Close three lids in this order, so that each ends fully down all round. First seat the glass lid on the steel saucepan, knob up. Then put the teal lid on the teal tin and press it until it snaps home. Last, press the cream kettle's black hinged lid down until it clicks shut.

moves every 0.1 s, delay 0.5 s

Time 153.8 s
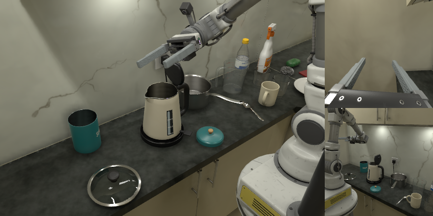C536 R494579403435508424430533564080e580521402

hold
R498507500501502500500
R495517501504505499500
R491533502506509498500
R487545504509513496500
R484555505511516495500
R483558506512517494500
R483560506511517494500
R483561506511516493486
R483561506511516492500
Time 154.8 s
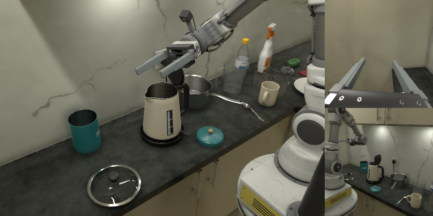C536 R491587404430513430436530571080e580521402

R484561506511517491500
R484560507509517490500
R483561507509517489500
R482561507508516489500
R482560507508516489500
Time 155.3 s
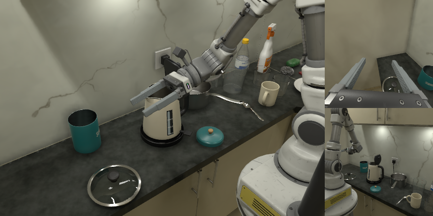C536 R483615407416531455460520589072e573523405

R481560507507516488500
R480559508506516488500
R482551507505515489500e451528466
R485541507504512491500e455526443
R486530505503509493500e462525428
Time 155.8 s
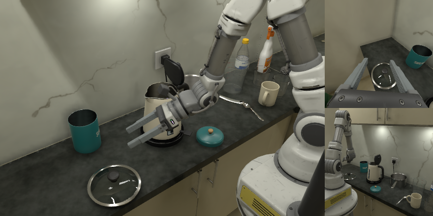C536 R475644410415550484487511599066e557530410

R487525505502508494500e470528430
R487522505501508495500e477528439
R488520504501507496500e484526453
R491512503501505498500e491518471
R496505501501502499500e496508487
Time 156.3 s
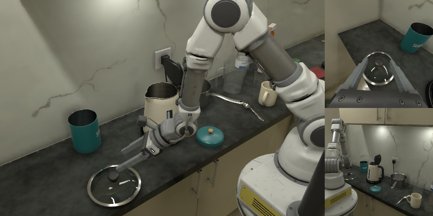C536 R467669413424565506511503599066e533544399

Re499501496
R500500500
hold
R498503500
R496510499e493513492
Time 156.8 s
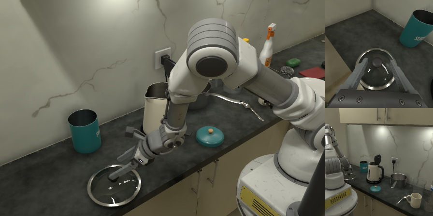C536 R462678415430570515521500598066e522556374

R494516498500500499500e490519487
R493518498e489521486
R492516499e490520489
R493515500e491519491
R494511500e494514494
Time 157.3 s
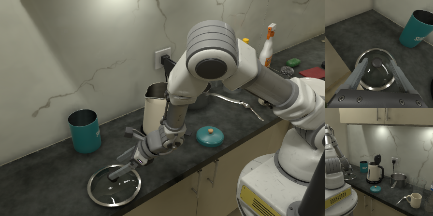C536 R462679415430570515521500598066e522556373

R497506501
R499502501
hold
R501500500500501500460
R500500500500501500460
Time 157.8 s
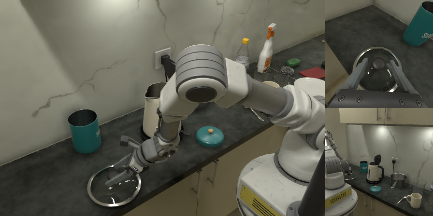C536 R458687414431570515521500598066e517565368

R500500500500500500460
R500500500500500500460
R500500500500500500490
R500500500500500500490
R500500500500500500490
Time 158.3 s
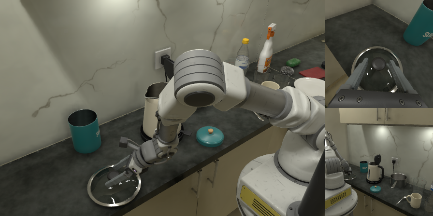C536 R458688414431570515521500598056e516567367

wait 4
R502497500500495500500
R506493500500491500500
R516485504500485500500
R528479506500482500500
R542476511500482500500
R551477514500484500500e510481531
R556478518500487500500e510483531
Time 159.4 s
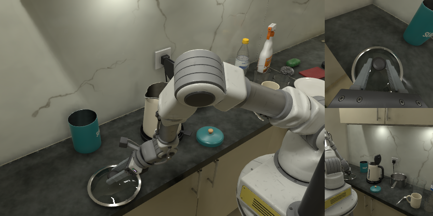C536 R458688414431571514520500598040e516567368

R556480520499489500500e509486532
R556481522499492500500e509489533
R556482524500494500500
R555483525500495501500
R554483526500496501500e511494538
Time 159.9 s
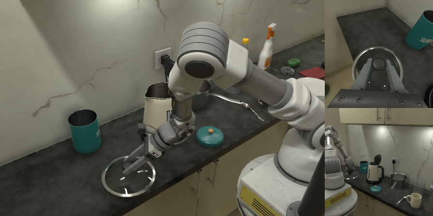C536 R473679418429571496494499600040e520558381

R554483528500497500500e512495538
R553483529e514495536
R552482532e516496538
R551482534e518498538
R550481536500501500500e520498538
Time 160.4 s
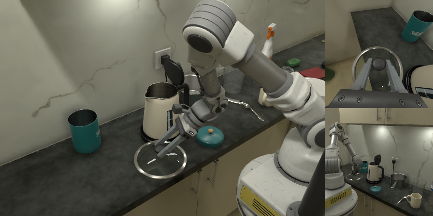C536 R499670428431571486480500598040e524553396

R548482537500502500500e521498536
R546481540500504500500e522499534
R544481542500505500500e523500532
R542480545500506500500e523501531
R538480546500507500500e522501527
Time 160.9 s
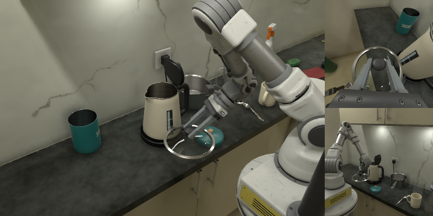C536 R525662442431571484478500597040e531551414

R534480550501509500500e521502525
R529480552501511500500e519503522
R523480556501513500500e517503519
R517480559500515500500e514503515
R508481561500518500500e509504510
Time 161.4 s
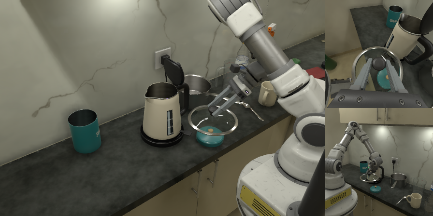C536 R547653461430571488484501599040e542550430

R500483562501520500500e503504506
R490486561501521500500e497504501
R484489557501522501500e492505498
R478494552500522501500e486506494
R474497547501522500500e483506492
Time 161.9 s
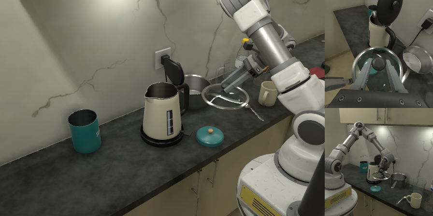C536 R560644487429571501502500600040e550551440

R471502543501522500500e480507490
R471506539501522500500e478510489
R472511535500523500500e477513489
R473514532500522500500e477515489
R476519527500522500500e477517490
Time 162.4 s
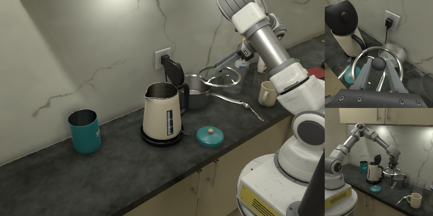C536 R556638514433571525535501594040e549554441

R480521523501520500500e478518491
R486519517501517500500
R491514511500512500500
R496507505500507500500
hold
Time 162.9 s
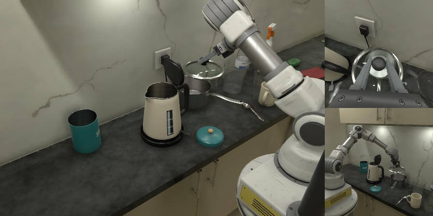C536 R543642533447571546566500575040e539559437

R500500499
hold
hold
R499509502
R499518505
